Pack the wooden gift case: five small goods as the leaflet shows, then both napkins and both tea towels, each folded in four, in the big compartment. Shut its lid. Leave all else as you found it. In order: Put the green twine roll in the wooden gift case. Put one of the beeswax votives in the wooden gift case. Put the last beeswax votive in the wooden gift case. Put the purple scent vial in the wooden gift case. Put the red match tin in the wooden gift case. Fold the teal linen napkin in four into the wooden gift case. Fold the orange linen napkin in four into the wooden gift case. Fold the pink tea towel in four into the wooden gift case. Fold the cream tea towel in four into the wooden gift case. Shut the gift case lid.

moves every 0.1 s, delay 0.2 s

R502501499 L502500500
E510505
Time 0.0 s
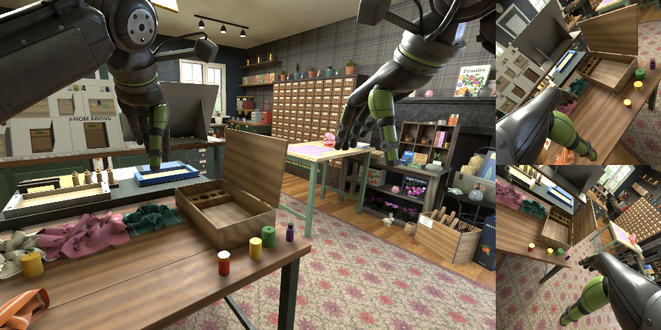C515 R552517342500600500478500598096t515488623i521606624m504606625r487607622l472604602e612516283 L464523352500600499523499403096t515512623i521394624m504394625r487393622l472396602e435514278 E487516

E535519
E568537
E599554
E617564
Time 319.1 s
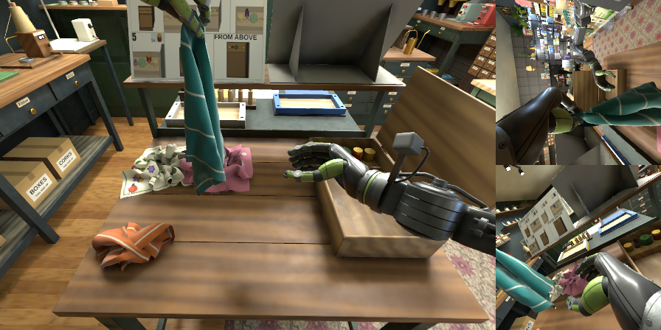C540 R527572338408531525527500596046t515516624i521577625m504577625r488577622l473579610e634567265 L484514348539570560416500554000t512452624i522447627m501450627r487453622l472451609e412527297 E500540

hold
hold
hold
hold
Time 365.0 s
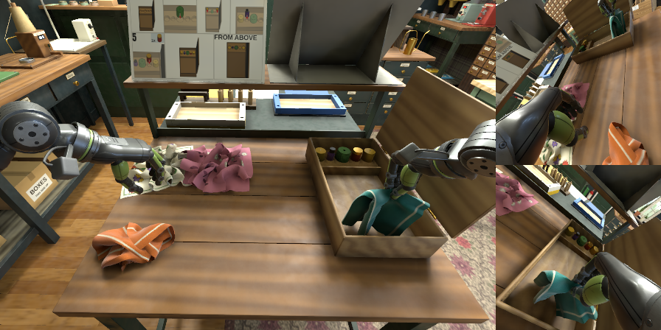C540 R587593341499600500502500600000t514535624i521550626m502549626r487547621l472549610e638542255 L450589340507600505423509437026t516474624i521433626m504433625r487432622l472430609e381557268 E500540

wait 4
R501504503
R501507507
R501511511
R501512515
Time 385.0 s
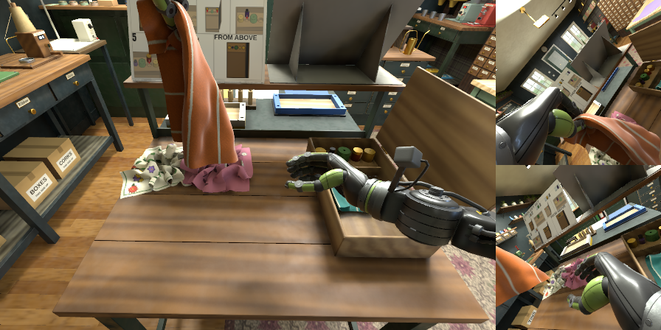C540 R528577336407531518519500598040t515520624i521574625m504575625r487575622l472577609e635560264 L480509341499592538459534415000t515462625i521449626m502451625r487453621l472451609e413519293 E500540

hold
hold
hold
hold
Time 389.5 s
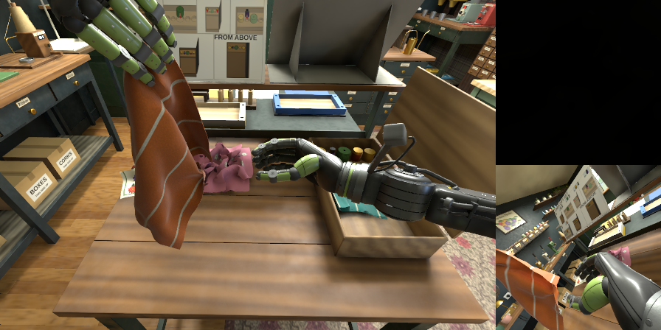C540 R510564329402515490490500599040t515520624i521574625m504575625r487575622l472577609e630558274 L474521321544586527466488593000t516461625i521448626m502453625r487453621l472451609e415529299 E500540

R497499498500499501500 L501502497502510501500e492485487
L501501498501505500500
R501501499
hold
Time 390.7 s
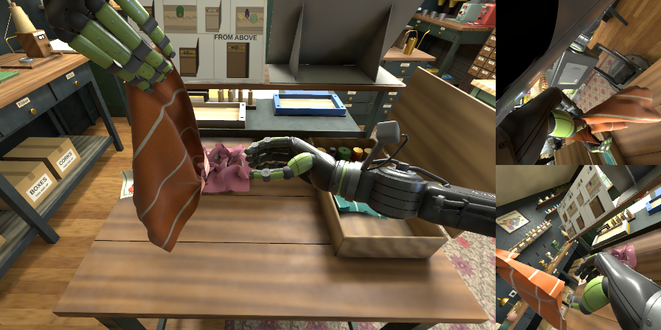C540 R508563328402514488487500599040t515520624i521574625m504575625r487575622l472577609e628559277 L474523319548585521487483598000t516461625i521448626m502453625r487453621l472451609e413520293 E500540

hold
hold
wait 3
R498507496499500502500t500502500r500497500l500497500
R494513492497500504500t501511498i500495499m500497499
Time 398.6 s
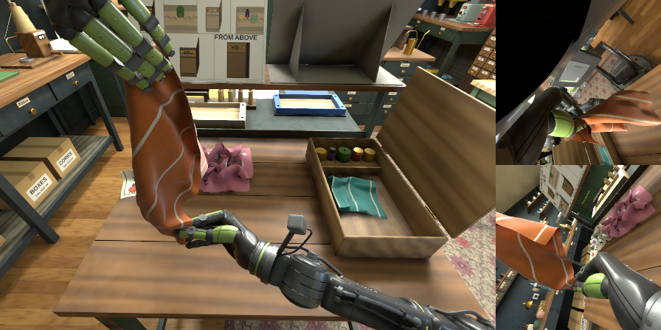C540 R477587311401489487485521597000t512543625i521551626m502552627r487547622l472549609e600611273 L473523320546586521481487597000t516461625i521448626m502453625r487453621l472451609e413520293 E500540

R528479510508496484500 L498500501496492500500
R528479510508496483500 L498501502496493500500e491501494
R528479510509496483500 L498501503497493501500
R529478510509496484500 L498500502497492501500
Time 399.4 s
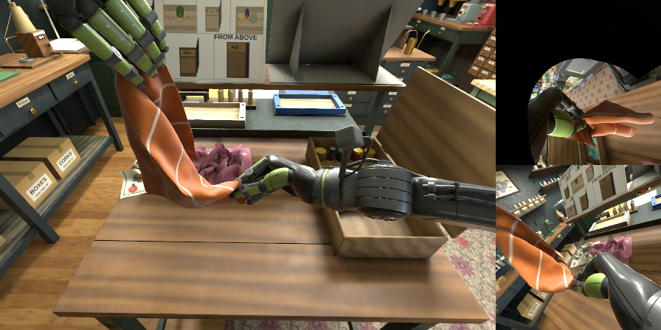C540 R501571320411540480480505598000t512544625i521551626m502552627r487547622l472549609e625555282 L470523323539590521459497591000t516461625i521448626m502453625r487453621l472451609e410519291 E500540

R516475508510495484500 L498501502497492500500
R511474507510495485500 L498501502497492500500
R507473507511495485500 L498501502496492500500
R505474507511494485500 L498501501496491500500
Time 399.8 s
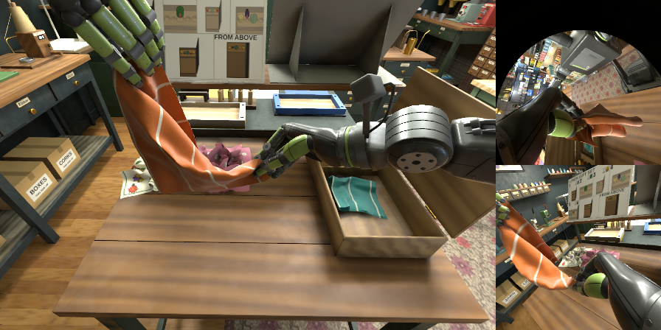C540 R510561325424562482474497597000t512544625i521551626m502552627r487547622l472549609e626539278 L469523324536591521448501586000t516461625i521448626m502453625r487453621l472451609e408520290 E500540

R505474507511494486500e481472511 L498501501497491500500
R505474506511495486500 L498501501497492500500
R505473506511496486500 L498500501497492500500
R504474506510495486500 L498501502496491500500
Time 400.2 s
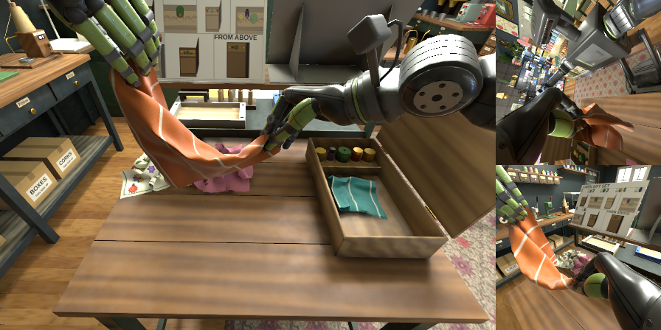C540 R513551328441580487465489593000t512545625i521551626m502552627r487547622l472549609e622530280 L467523325533592520438505578000t516461625i521448626m502453625r487453621l472451609e406521289 E500540

R504474506511495485500 L498501502496491500500
R505475506511495485500 L498501501497492499500e490501491
R505475506511495486500 L498501501497492499500
R505475505511495486500 L498500501497491500500
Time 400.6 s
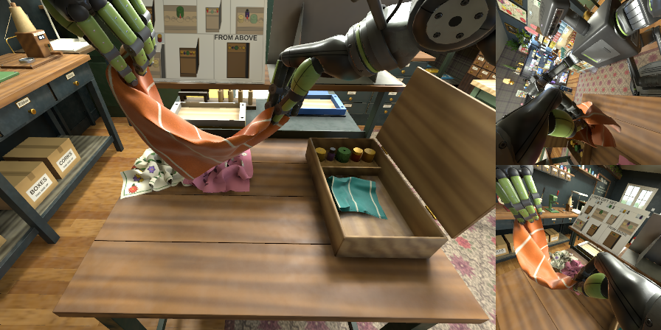C540 R515540332460592497455483588000t512545625i521551626m502552627r487547622l472549609e617522281 L466524327531593519428510569000t516461625i521448626m502453625r487453621l472451609e404521288 E500540

R504475506511495486500e474473504 L498501501497491500500
R504475506511496486500 L498501501497491500500
R505476506511496486500 L497501501496492500500
R505476505511495485500 L498501502496492500500
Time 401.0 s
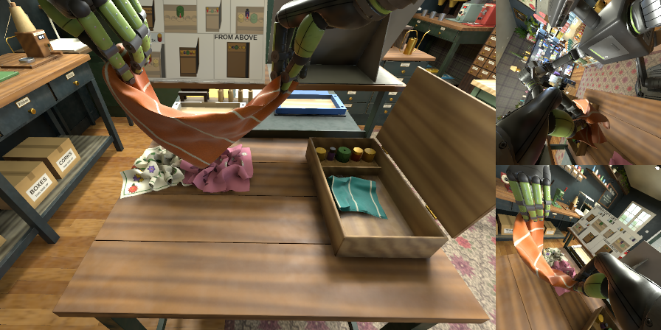C540 R517529336480597510444480581000t512545625i521551626m502552627r487547622l472549609e610513282 L464524327529594518420513559000t516461625i521448626m502453625r487453621l472451609e402521285 E500540

R505477505510495486500 L499501502497492500500
R504481504508496489500 L499500501498493500500
R504487503506497492500 L499500500498495500500
R503494501504499495500
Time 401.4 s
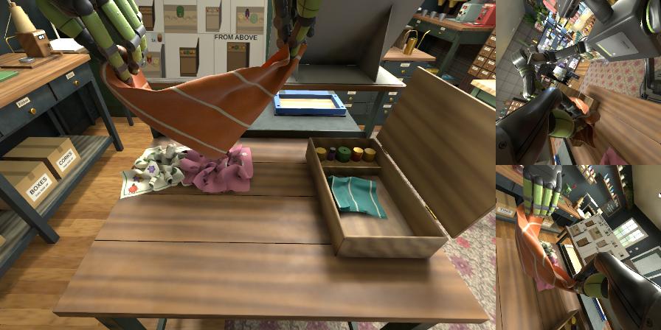C540 R519518339500597525435481573000t511545625i521551626m502552627r487547622l472549609e604506281 L463524329527595517414516548000t515461625i521448626m502453625r487453621l472451609e401521284 E500540

L501501499500499500500
hold
hold
R501500498
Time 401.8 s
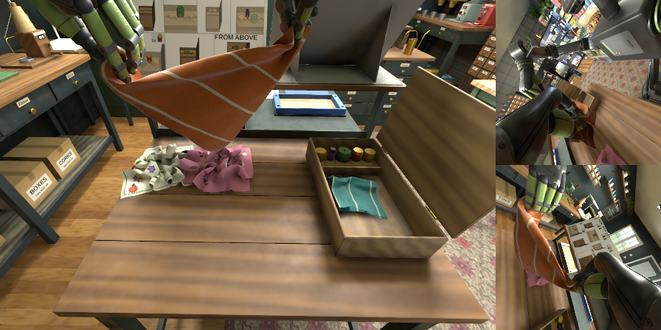C540 R520514341507595530432483571000t511546624i521551626m502552627r487547622l472549609e602504281 L462524329526595516411517543000t515461625i521448626m502453625r487453621l472451609e400522283 E500540

hold
hold
R502501499
hold
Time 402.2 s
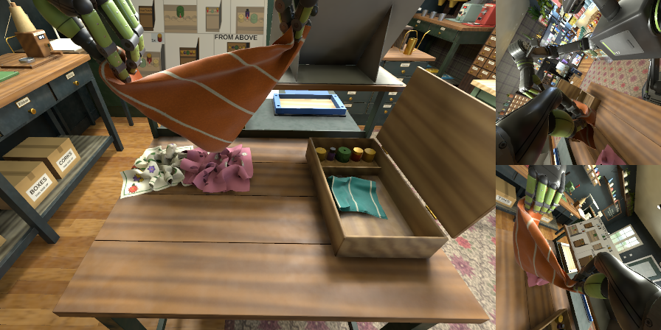C540 R520514340507595530432483571000t511545624i521551626m502552627r487547622l472549609e602504281 L462524329526595516411517543000t515461625i521448626m502453625r487453621l472451609e400522283 E500540

L502500499
Lt503471487i498517493m502505497r500498501l499498500
Lt501490495i500500499m501493500r500492501l498490501
Lt500513500i500485500m501476503r499480502l499478501
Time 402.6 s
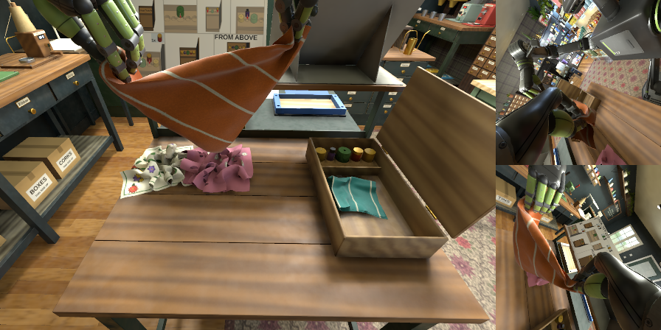C540 R520514341507595530432482571000t511545624i521551626m502552627r487547622l472549609e602504281 L462524329526595516411517543000t515461625i521448626m502453625r487453621l472451609e400522283 E500540

Lt499522500i499481500m501478501r500480500l501477500
Lt499523500i499482499m501485499r501487499
Lt500511500i499489499m501491498r501492499l502492499
Lt500503500i500496499m500495499r500493500
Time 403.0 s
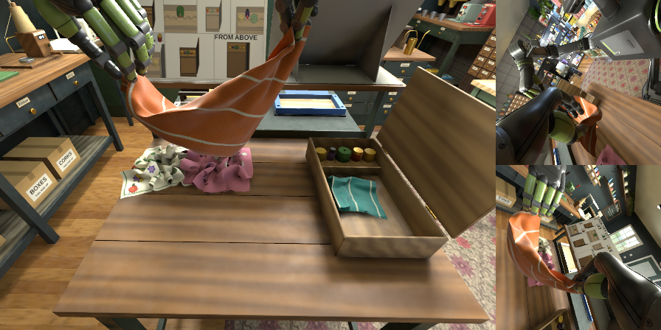C540 R520514341507595530432482571000t511545625i521551626m502552627r487547622l472549609e602504281 L462524329526595516411517543028t515475625i521432626m504432627r487433622l472428610e400522283 E500540

Lr500495500
hold
hold
hold
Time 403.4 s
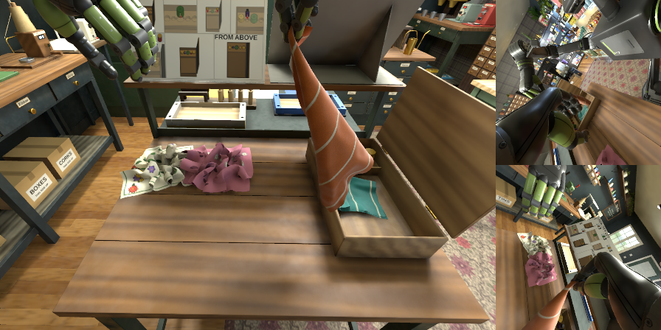C540 R520514341507595530432482571000t511545625i521551626m502552627r487547622l472549609e602504281 L462524329526595516411517543040t515481625i521426625m504426625r487425622l473423609e400522283 E500540

hold
hold
hold
hold
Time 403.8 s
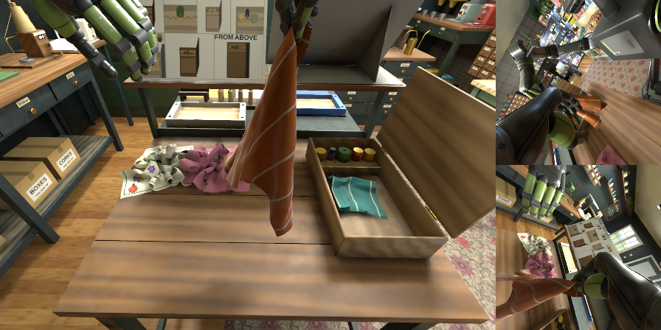C540 R520514341507595530432482571000t511545625i521551626m502552627r487547622l472549609e602504281 L462524329526595516411517543040t515481625i521426625m504426625r487425622l473423609e400522283 E500540

hold
hold
hold
hold
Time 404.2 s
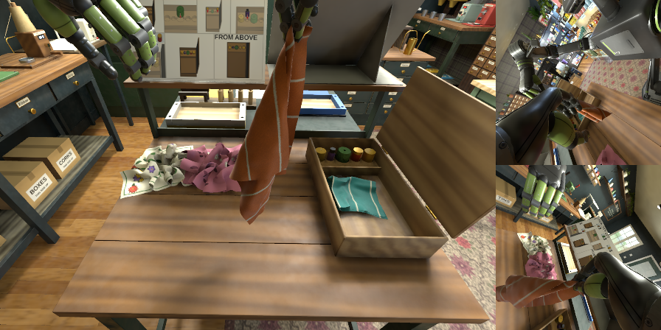C540 R520514341507595530432482571000t511545625i521551626m502552627r487547622l472549609e602504281 L462524329526595516411517543040t515481625i521426625m504426625r487425622l473423609e400522283 E500540

hold
hold
hold
L500501499498497501500
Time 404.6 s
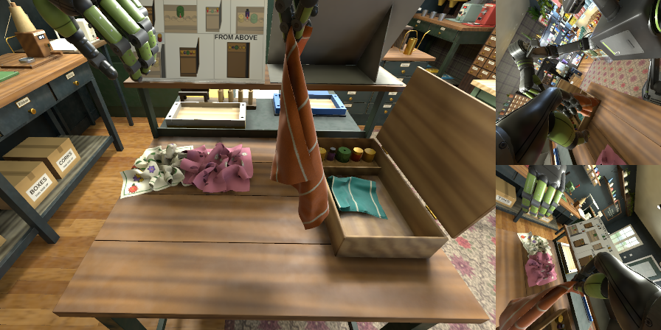C540 R520514341507595530432482571000t511545625i521551626m502552627r487547622l472549609e602504281 L462524329526595516411517543040t515481625i521426625m504426625r487425622l473423609e400522283 E500540

L498502499495493502500
L496502499492489502500
L494503499490486503500
L493503500489485503500
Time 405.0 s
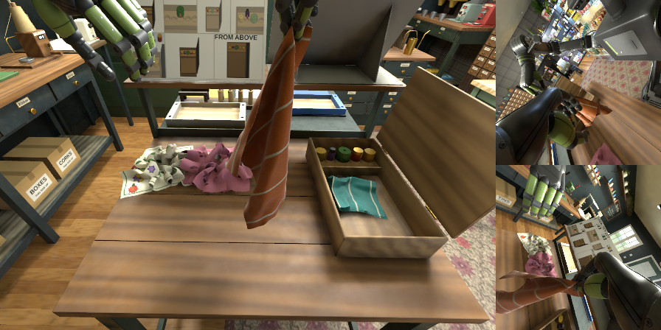C540 R520514341507595530432482571000t511545625i521551626m502552627r487547622l472549609e602504281 L461524329524596513408517536040t515481625i521426625m504426625r487425622l473423609e400521283 E500540

L493503500489485503500e493499491
L494503500489485503500e493498490
L495504500489485503500
L496506501489485502500
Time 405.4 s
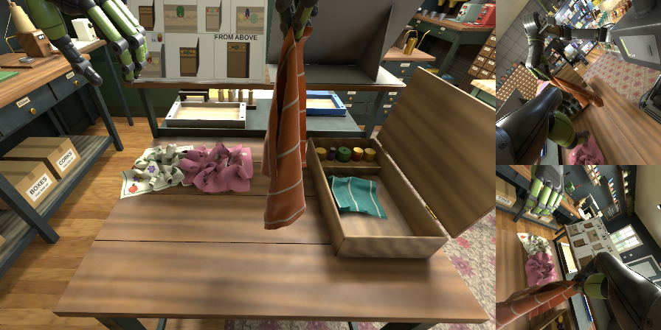C540 R520514341507595530432483571000t511545625i521551626m502552627r487547622l472549609e602504281 L457526329517598502402517512040t515481625i521426625m504426625r487425622l473423609e398521280 E500540

L497509501490485500500
L499512501490485498500
L501514501490484496500
L502515501490484495500
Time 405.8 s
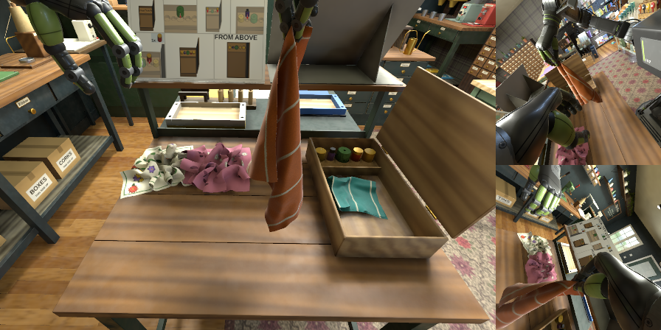C540 R520514341507595530432482571000t511545625i521551626m502552627r487547622l472549609e602504281 L455529329517598490402515487040t515481625i521426625m504426625r487425622l473423609e396521278 E500540

L503516501490485495500
L503516501491485495500e486511486
L503516501491485495500
L503516501490485494500
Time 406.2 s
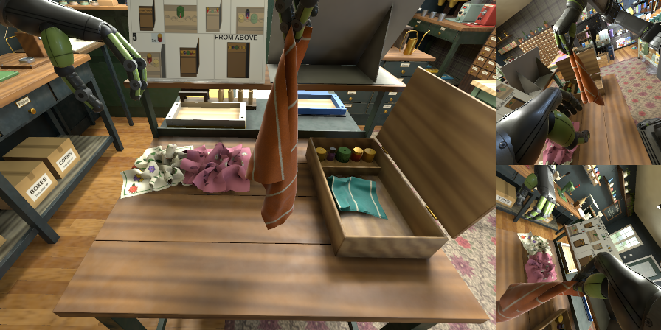C540 R520514341507595530432482571000t511545625i521551626m502552627r487547622l472549609e602504281 L456535330527594480409518463040t515481625i521426625m504426625r487425622l473423609e391525275 E500540

L503517501490484494500
L503517501491484495500
L503517501491485495500
L503517501490485495500
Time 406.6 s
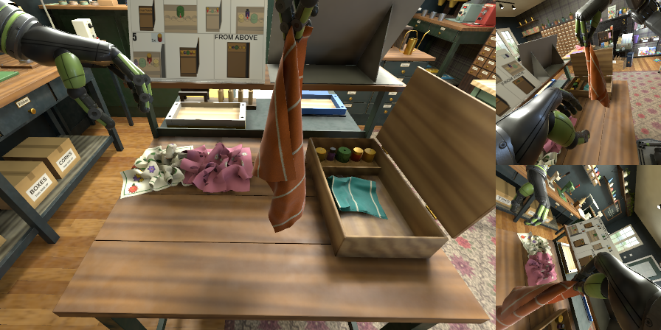C540 R520514341507595530432483571000t511545625i521551626m502552627r487547622l472549609e602504281 L457542331540588474422518440040t515481625i521426625m504426625r487425622l473423609e387529270 E500540

L503517501490484495500
L504516500490484495500
L505516500491485494500
L508516500493486492500e491510484
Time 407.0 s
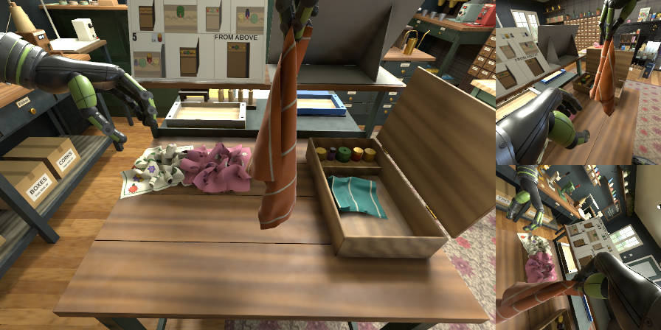C540 R520514341507595530432482571000t511545625i521551626m502552627r487547622l472549609e602504281 L459548331552580472439512422040t515481625i521426625m504426625r487425622l473423609e383533266 E500540

L510515500495486490500
L511514499496486489500
L512515499496486488500
L514515499497485488500
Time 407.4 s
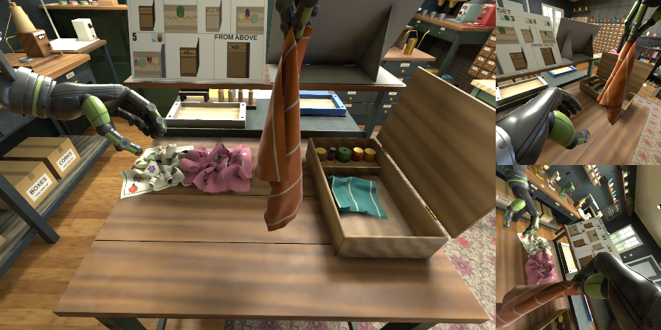C540 R520514341507595530432482571000t511545625i521551626m502552627r487547622l472549609e602504281 L462554332568570477459510409040t515481625i521426625m504426625r487425622l473423609e380537261 E500540

L515516500497485488500
L515515499496486488500
L516515498496487489500
L515511498497489491500
